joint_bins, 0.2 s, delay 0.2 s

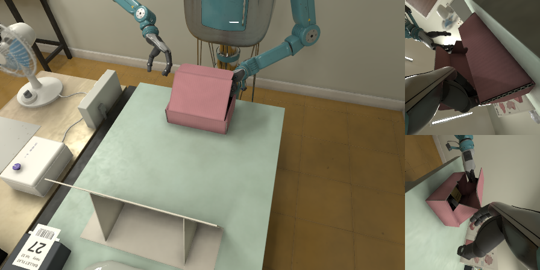R joints 49 68 -77 129 8 -28 7, 441 -186 160, 70 -5 -71, 21 97 14, 64, tips 15 7 124, 21 86 125, 4 86 125. L joints 2 26 -51 98 -113 -40 51, 441 106 109, 96 28 1, -27 92 -30, 0, tips 13 -38 123, 19 -49 123, 4 -53 125. Torso joints 368. Base. Camera 1235 275 850, -60 -21 -78, -30 95 -3

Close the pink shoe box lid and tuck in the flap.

144 87 141 118 150 63 164 171 128 128 128 128 128 128 128 128 128 128 128 128 128 128 128 128 0 128 128 128 128 128 128 128 128 128 128 128 128 128
